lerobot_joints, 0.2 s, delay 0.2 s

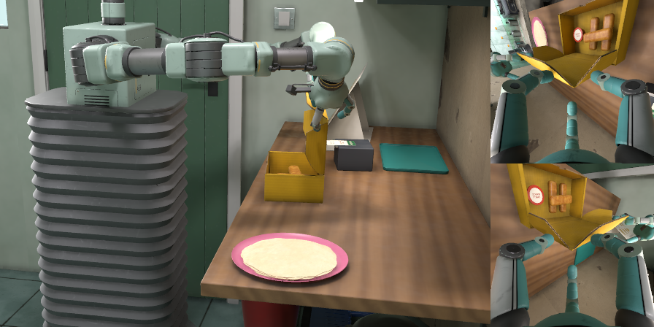R joints 98 32 -99 55 -64 93 101, 620 -131 241, -8 73 -68, 39 65 65, 66, tips 0 -41 147, 35 20 147, -35 20 147. L joints 78 34 -57 72 -101 99 125, 602 116 242, 2 -73 -68, -48 59 -65, 66, tips 0 41 146, 35 -21 147, -35 -20 147. Torso joints 358. Base. Camera 639 -1704 558, -13 95 -28, 99 14 2
{"right_j1.pos": 97.8, "right_j2.pos": 31.6, "right_j3.pos": -98.6, "right_j4.pos": 54.9, "right_j5.pos": -64.1, "right_j6.pos": 92.8, "right_j7.pos": 100.9, "right_grip.pos": 46, "right_thumb_x.pos": 0.0, "right_thumb_y.pos": -40.7, "right_thumb_z.pos": 147.0, "right_index_x.pos": 35.3, "right_index_y.pos": 20.4, "right_index_z.pos": 146.8, "right_middle_x.pos": -35.4, "right_middle_y.pos": 20.5, "right_middle_z.pos": 146.7, "left_j1.pos": 78.2, "left_j2.pos": 34.4, "left_j3.pos": -56.7, "left_j4.pos": 72.5, "left_j5.pos": -101.2, "left_j6.pos": 99.5, "left_j7.pos": 125.1, "left_grip.pos": 46, "left_thumb_x.pos": 0.0, "left_thumb_y.pos": 40.8, "left_thumb_z.pos": 146.2, "left_index_x.pos": 35.4, "left_index_y.pos": -20.6, "left_index_z.pos": 146.6, "left_middle_x.pos": -35.2, "left_middle_y.pos": -20.4, "left_middle_z.pos": 146.5, "t1.pos": 357.5, "forward.pos": 0.0, "left.pos": 0.0, "turn_left.pos": 0.0}

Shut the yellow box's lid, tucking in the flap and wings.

{"right_j1.pos": 93.4, "right_j2.pos": 36.4, "right_j3.pos": -96.5, "right_j4.pos": 70.7, "right_j5.pos": -63.6, "right_j6.pos": 76.7, "right_j7.pos": 112.3, "right_grip.pos": 46, "right_thumb_x.pos": 0.0, "right_thumb_y.pos": -40.8, "right_thumb_z.pos": 147.0, "right_index_x.pos": 35.1, "right_index_y.pos": 20.3, "right_index_z.pos": 146.9, "right_middle_x.pos": -34.9, "right_middle_y.pos": 20.3, "right_middle_z.pos": 146.8, "left_j1.pos": 70.4, "left_j2.pos": 35.4, "left_j3.pos": -54.5, "left_j4.pos": 84.4, "left_j5.pos": -104.2, "left_j6.pos": 90.1, "left_j7.pos": 135.4, "left_grip.pos": 46, "left_thumb_x.pos": 0.0, "left_thumb_y.pos": 40.1, "left_thumb_z.pos": 146.5, "left_index_x.pos": 35.6, "left_index_y.pos": -20.4, "left_index_z.pos": 146.0, "left_middle_x.pos": -35.3, "left_middle_y.pos": -20.4, "left_middle_z.pos": 146.4, "t1.pos": 357.5, "forward.pos": 0.0, "left.pos": 0.0, "turn_left.pos": 0.0}
